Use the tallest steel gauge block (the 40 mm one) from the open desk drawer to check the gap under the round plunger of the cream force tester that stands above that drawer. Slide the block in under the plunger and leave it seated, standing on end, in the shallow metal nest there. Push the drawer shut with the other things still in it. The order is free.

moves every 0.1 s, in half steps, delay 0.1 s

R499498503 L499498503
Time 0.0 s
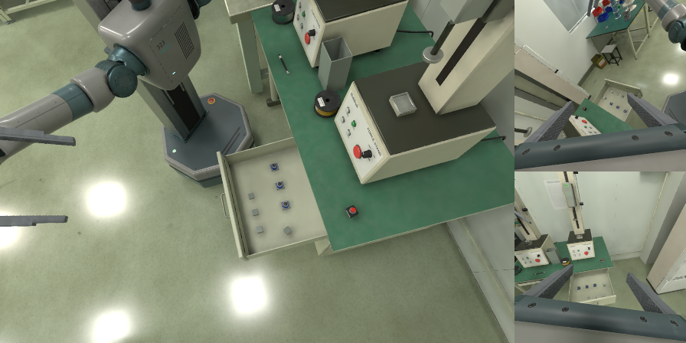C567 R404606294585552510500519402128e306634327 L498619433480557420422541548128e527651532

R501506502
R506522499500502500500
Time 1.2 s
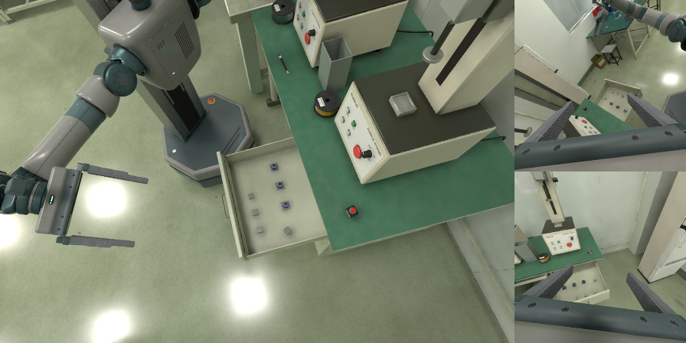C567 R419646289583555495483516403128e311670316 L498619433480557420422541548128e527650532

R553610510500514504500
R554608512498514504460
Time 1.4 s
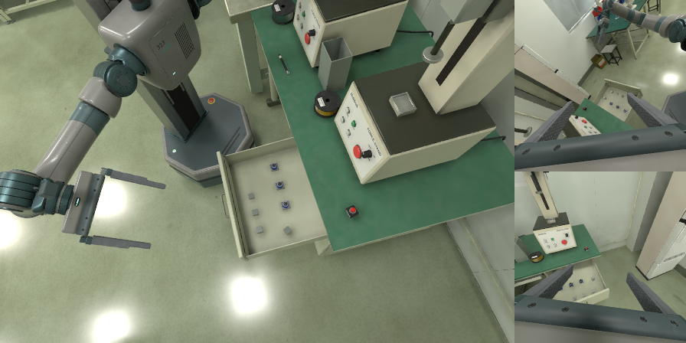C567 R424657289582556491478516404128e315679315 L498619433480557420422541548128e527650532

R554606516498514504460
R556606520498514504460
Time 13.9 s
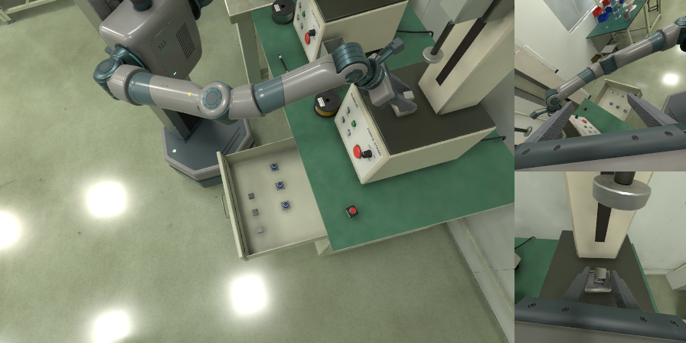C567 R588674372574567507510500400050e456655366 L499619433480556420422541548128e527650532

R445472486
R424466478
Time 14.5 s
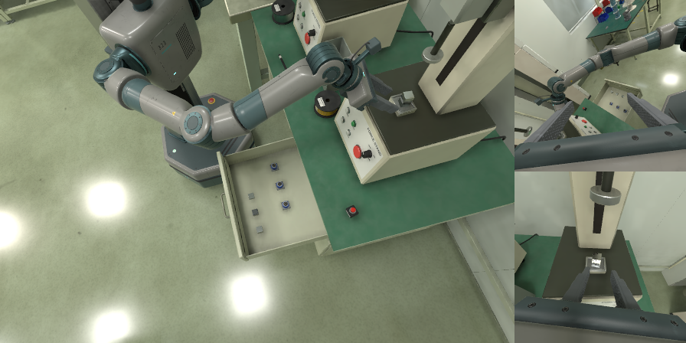C567 R571668366573568506508499400050e444655346 L499619433480556420422541548128e527650532

R383526442502502508500
R386530443501502509500
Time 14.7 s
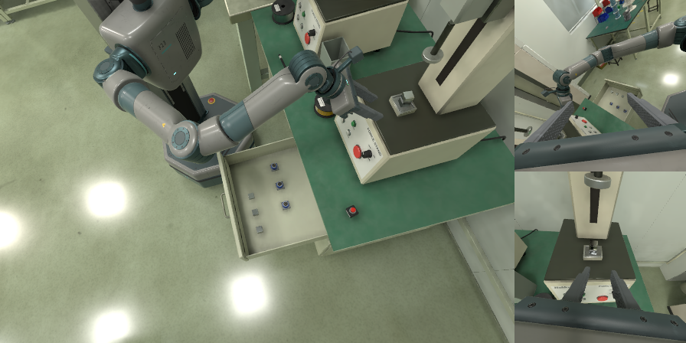C567 R563669363573568505508500400050e436658336 L499619433480556420422541548128e527651532

R386536443
R389540443501502506500
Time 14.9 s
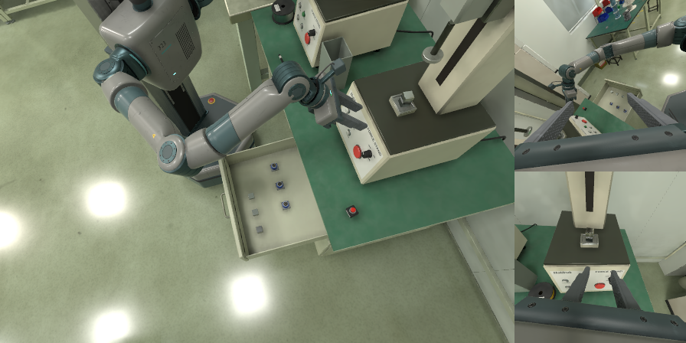C567 R550673356571570505506500400050e428660329 L499619433480556420422541548128e527651532

R388542442501502506500
R390542442501502506500
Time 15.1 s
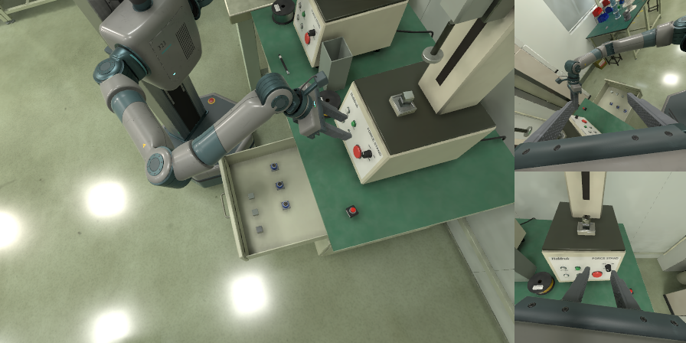C567 R540676351570571504506500400050e419663322 L499619433480556420422541548128e527651532

R390544442500502507500
R391546444501504506460
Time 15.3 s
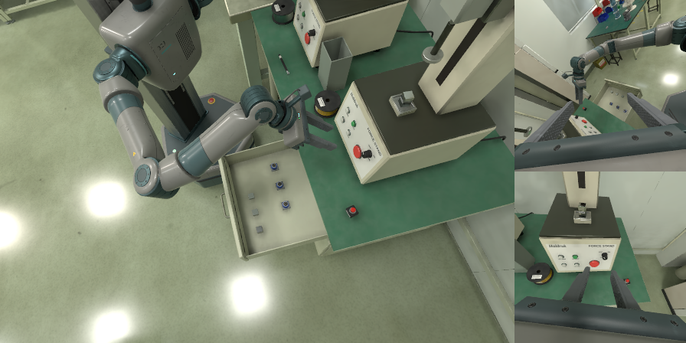C567 R530680346569572504505500400050e410666316 L499619433480556420422541548128e527651532

R391546444501504506460
R391546444501504506468
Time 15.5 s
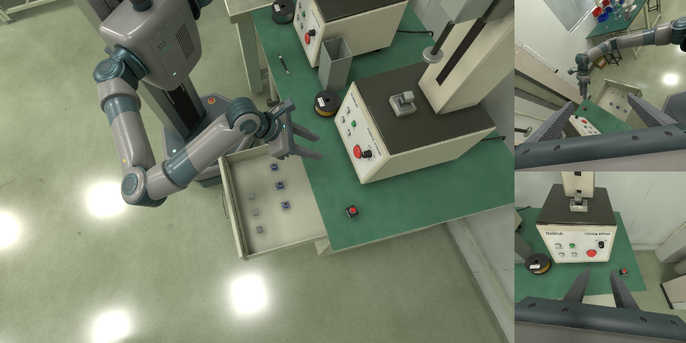C567 R520684341568573503504500400032e401669312 L499619433480556420422541548128e527651532

R393548443500502507500
R394550445501502506500e392520476
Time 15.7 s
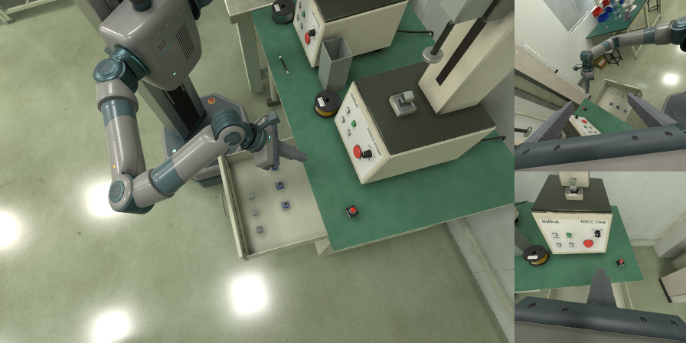C567 R510689335567574502502501400000e391672308 L498619433480556420422541548128e527651532

R394550445500502504500
R395552446500504504500
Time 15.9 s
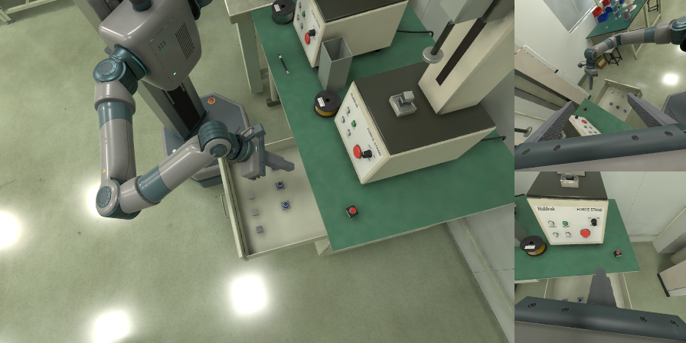C567 R501693330566575502501501400000e381674306 L498619433480557420422541548128e527650532

R395556446500504504500
R397556445501504506500
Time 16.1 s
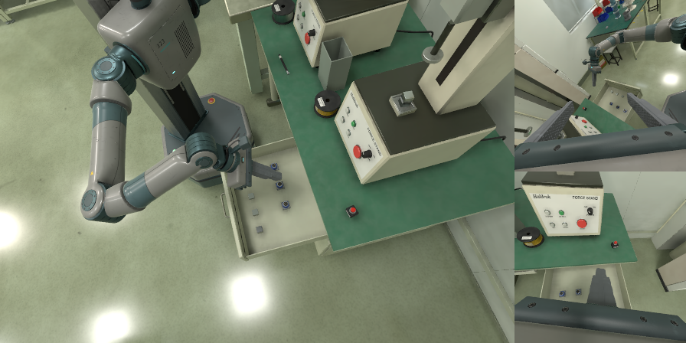C567 R491698325565576501500501400000e370675304 L498619433480557420422541548128e527650533

R398556447500504507500
R399558449500504507500
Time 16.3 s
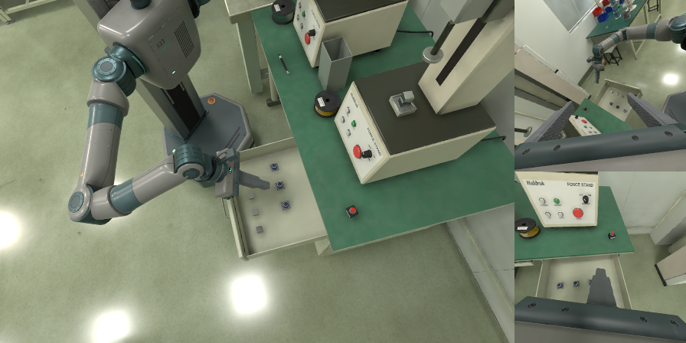C567 R482704320564577500499501400000e359677304 L498619433480557420422541548128e527650533

R401562452499504505500
R403566451500504504500
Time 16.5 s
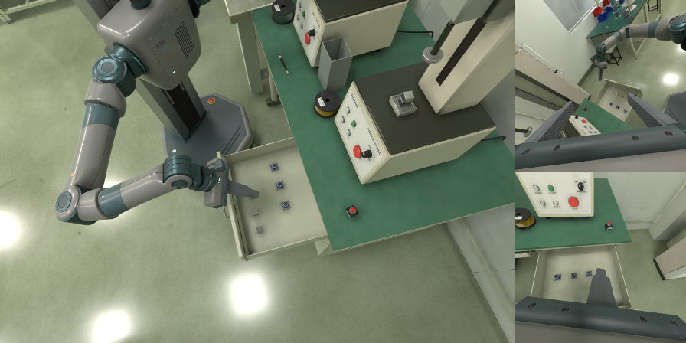C567 R475708316563578499498501400000e349678305 L498619433480557420422541548128e527650533

R405572455500504504500
R409578457499504505500
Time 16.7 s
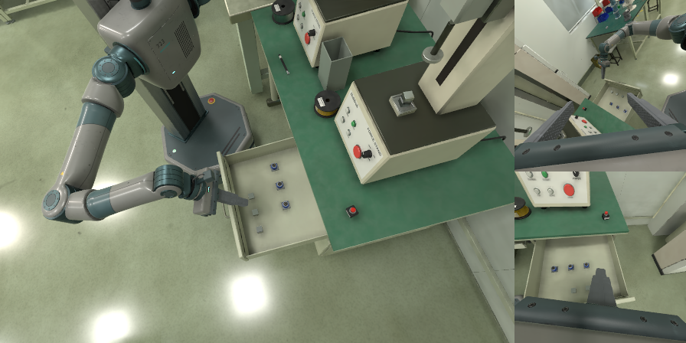C567 R464715310561579498496501400000e339678307 L498619433480557420422541548128e527650533

R416588462499504505500
R423594465499506505500
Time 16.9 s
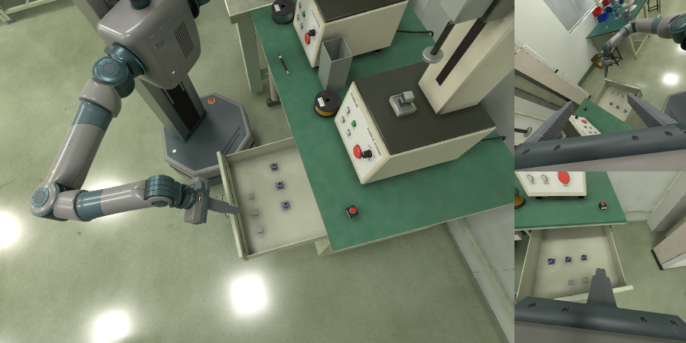C567 R457720307561579498495501400000e330677309 L498619433480557420422541548128e527650533

R433602470500506507500
R443608476
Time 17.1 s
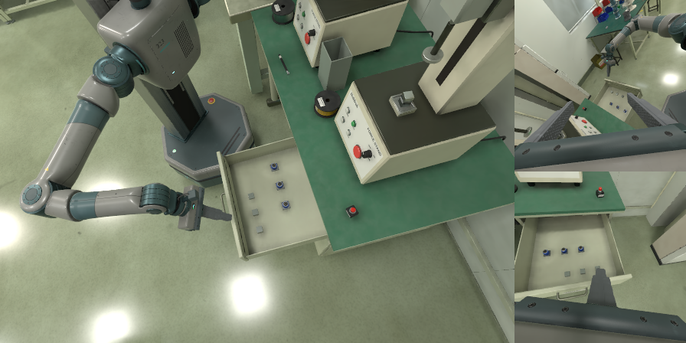C567 R448731303559581496493500400000e323676311 L498619433480557420422541548128e527650533

R456614482500504504500
R469618488500504504500
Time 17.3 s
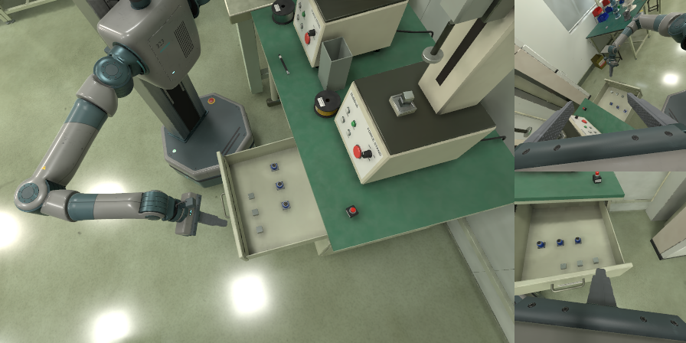C567 R443741300557582495492500400000e320676312 L498619433480557420422541548128e527650533

R484610496499504505500
R494598501
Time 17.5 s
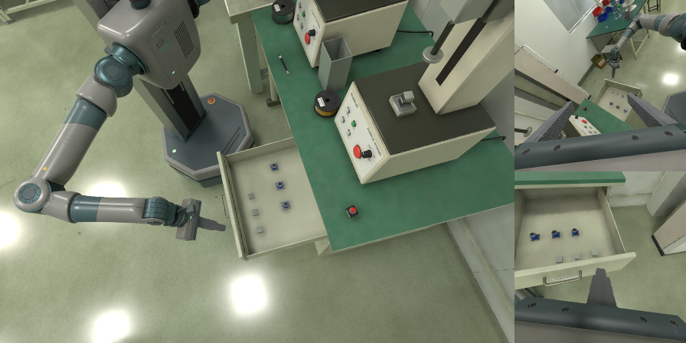C567 R440752299556583495491500400000e319678313 L498619433480557420422541548128e527650533

R499574505499502503500
R498552504
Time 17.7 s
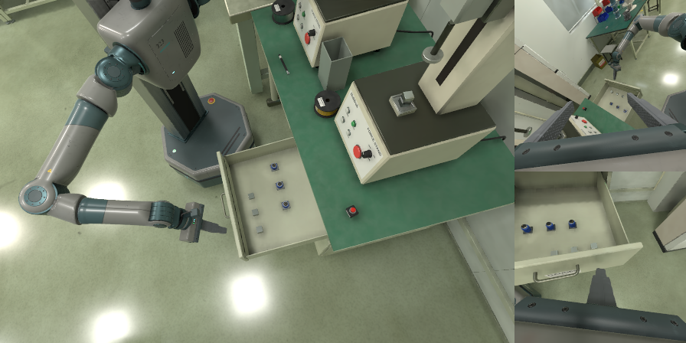C567 R439762299555583494490500401000e321681312 L498619433480557420422541548128e527650533

R499528503
hold
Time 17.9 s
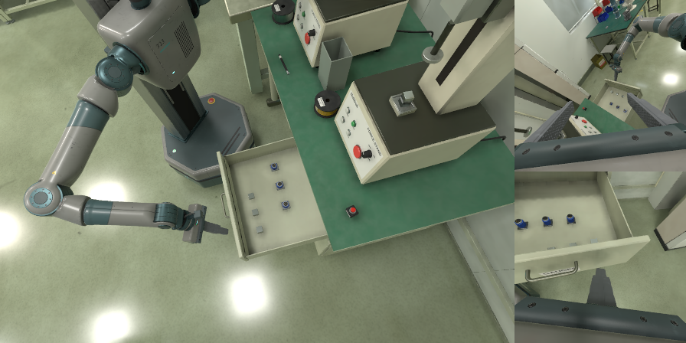C567 R439766299555584494490500401000e322683312 L498619433480557420422541548128e527650533

hold
hold
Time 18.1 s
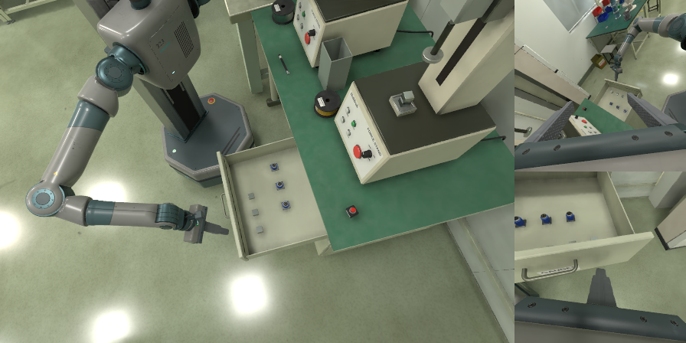C567 R439769299554584494489500401000e322683312 L498619433480557420422541548128e527650533

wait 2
R502496503
R505496504
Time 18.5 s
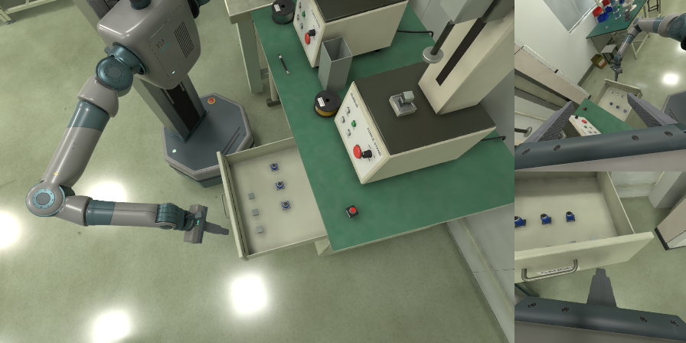C567 R439769299554584494489500401000e322683312 L498619433480557420422541548128e527650533

hold
hold
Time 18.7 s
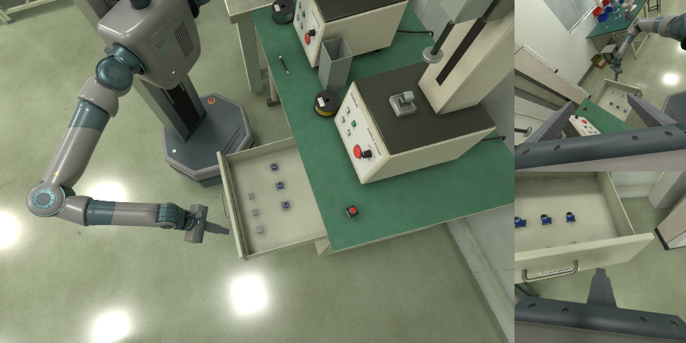C567 R439769299554584494489500401000e323684312 L498619433480557420422541548128e527650533

hold
R513496506
R527496510
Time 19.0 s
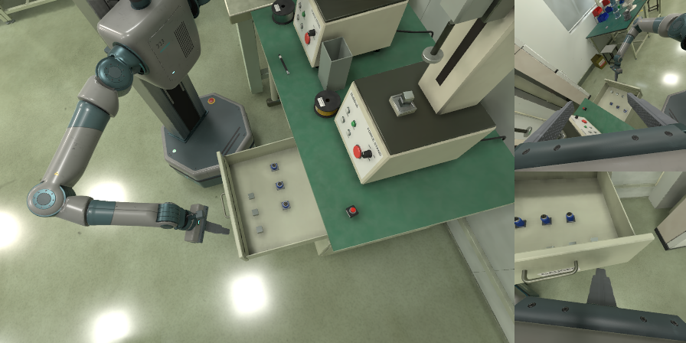C567 R439769299554584494489500401000e323684312 L498619433480557420422541548128e527650533

R539498511
R545498513
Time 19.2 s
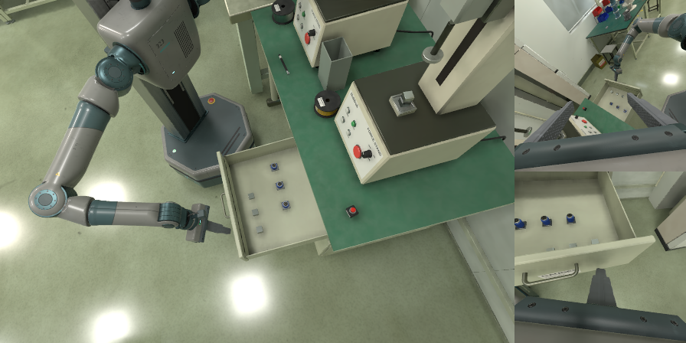C567 R442769300555584494489500401000e325685311 L498619433480557420422541548128e527650533

R559498516
R575498520501502497500
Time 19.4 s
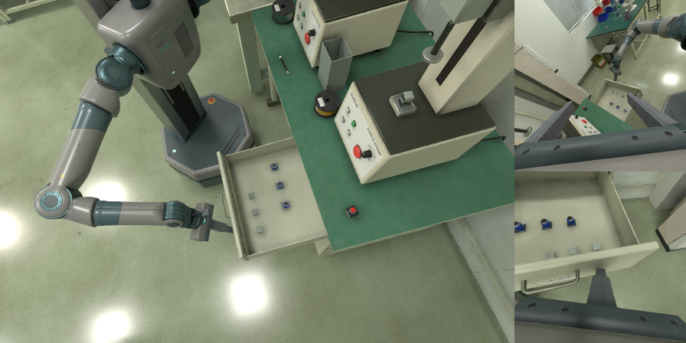C567 R444769301554584494489500401000e328687311 L498619433480557420422541548128e527650533

R594498525500500496500
R605496527499500494500
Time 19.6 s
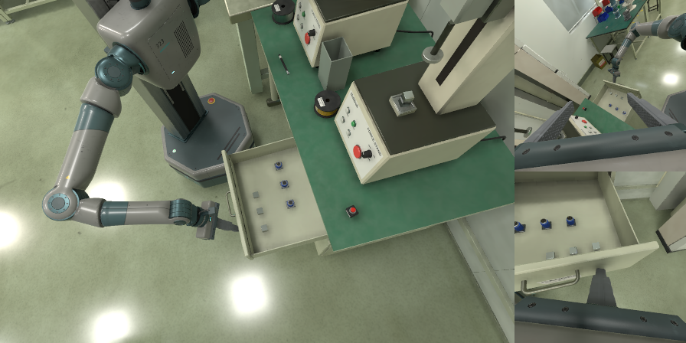C567 R451769302554584494489500401000e333690310 L498619433480557420422541548128e527650533

R614496530499500494500
R617496532
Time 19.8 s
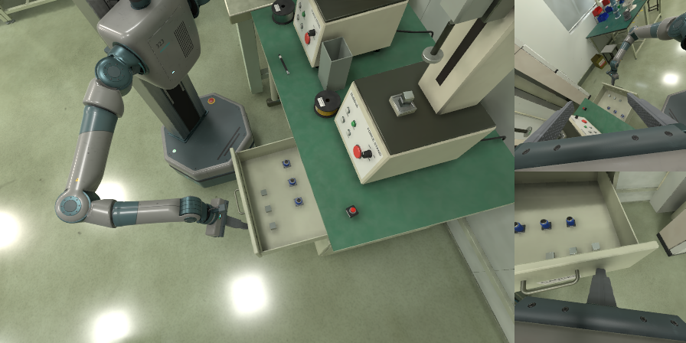C567 R458769304555583494489500401000e340694309 L498619433481557420422541548128e527650533

R619496531500500493500e606540501
R620496533
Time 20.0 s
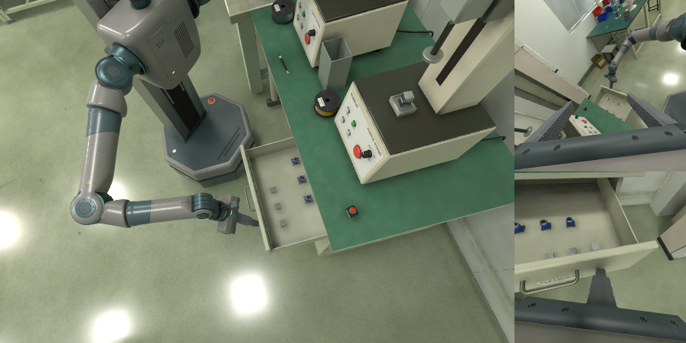C567 R471769307556582493488499401000e349699308 L498619433481557420422541548128e527650533

R617496532500498493500
R617496532
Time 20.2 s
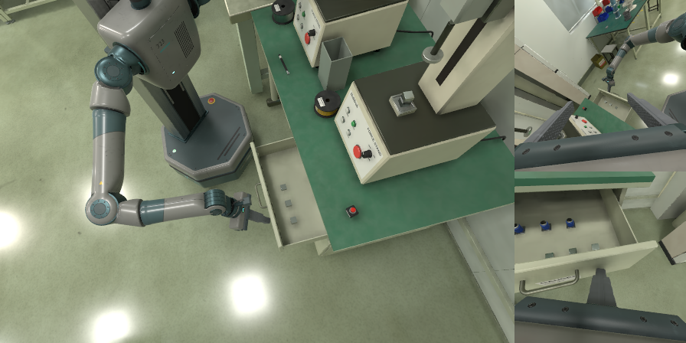C567 R482769310558582493488500401000e359702309 L498619433480557420422541548128e527650533

R617496532499500494500
R616494530499500494500
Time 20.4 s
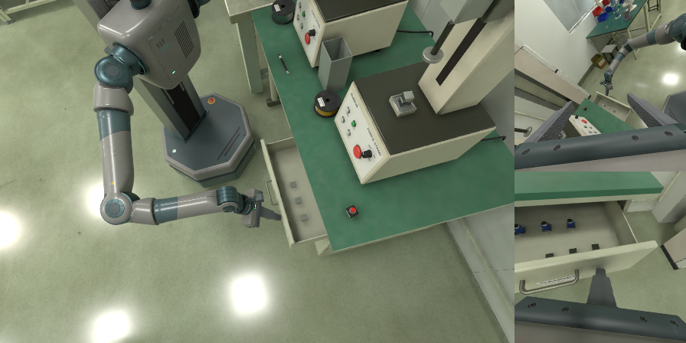C567 R492769312558581493489500401000e369705310 L498619433480557420422541548128e527650533

R611494529500500493500
R603494527500500493500
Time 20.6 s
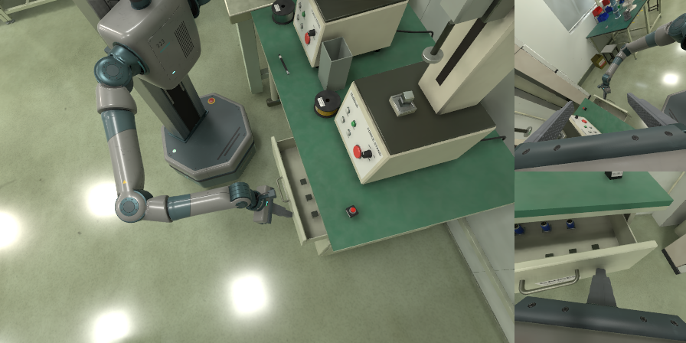C567 R503769315560580493488500401000e379707312 L498619433480557420422541548128e527650533

R589496523
R572496519500500496500e568504524
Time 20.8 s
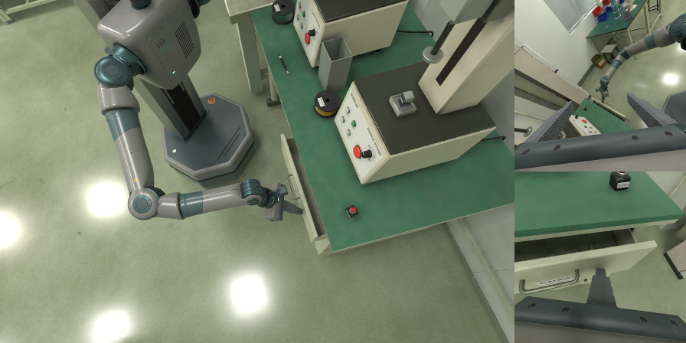C567 R511769317560579493489500401000e387709315 L499619433480557420422541548128e527650533

R554496516
R542496512
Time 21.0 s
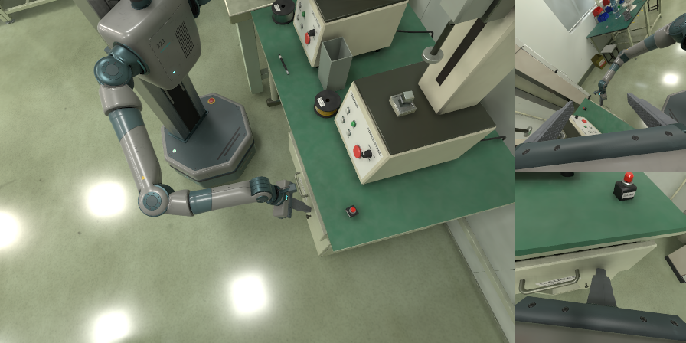C567 R520769319562578493488500401000e394710317 L499619433480557420422541548128e527650533

R534496510
R527496510
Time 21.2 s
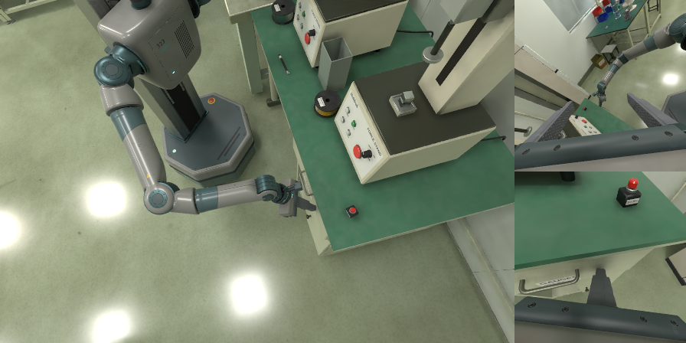C567 R525769320562578493488500401000e398710319 L499619433480557420422541548128e527650533

R518496506
hold
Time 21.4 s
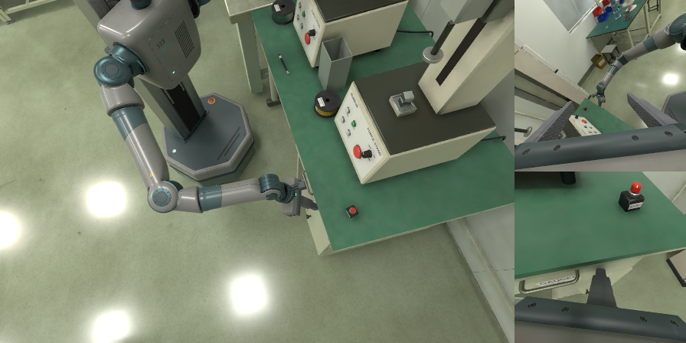C567 R527769321562578493488500401000e401710320 L498619433480557420422541548128e527650533

hold
L500500500
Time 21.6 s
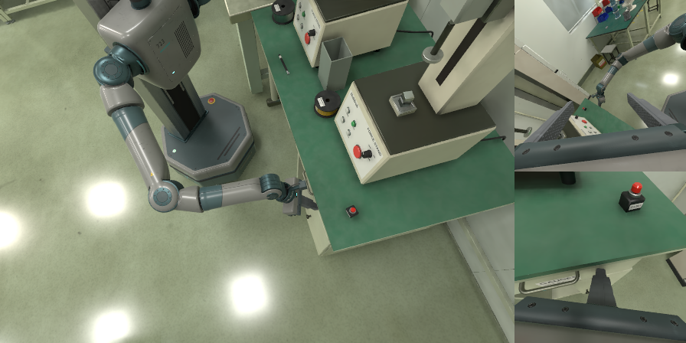C567 R527769321561579493488500401000e401710320 L498619433480557420422541548128e527650533

hold
R505496504
R493494500
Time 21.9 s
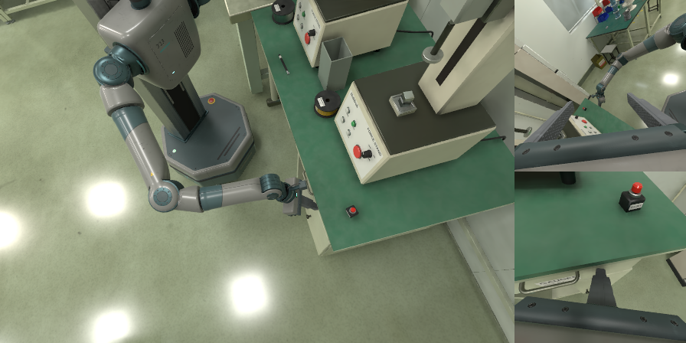C567 R527769321561579493489500401000e401710320 L498619433480557420422541548128e527650533

R476492496 L499498503
R449482489
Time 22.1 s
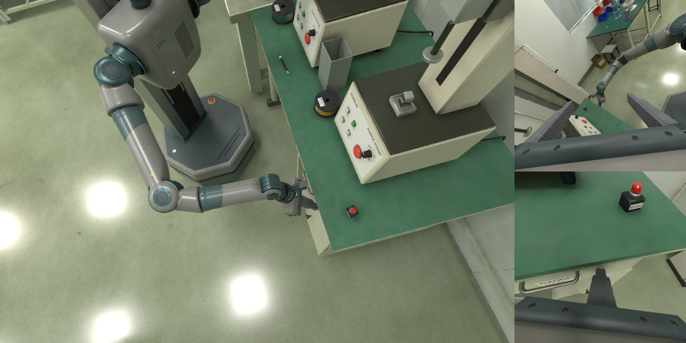C567 R527769321562578493489500401000e401710320 L499619433480557420422541548128e527650533

R421476482500500500540
R408460479500500504540 L496498500
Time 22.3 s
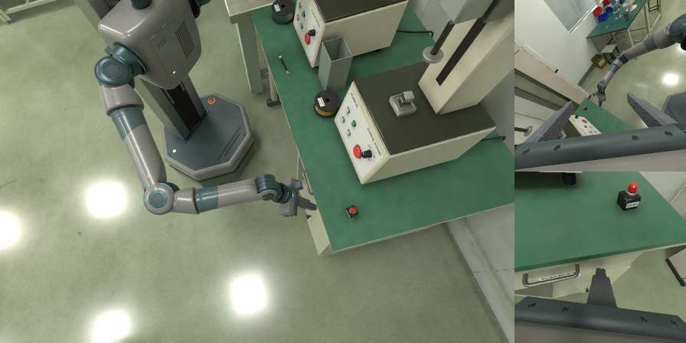C567 R522767320562578493489500401000e397709318 L499619433480556420422541548128e527650533

R402450477501500509540 L496498500
R411444481501498509540
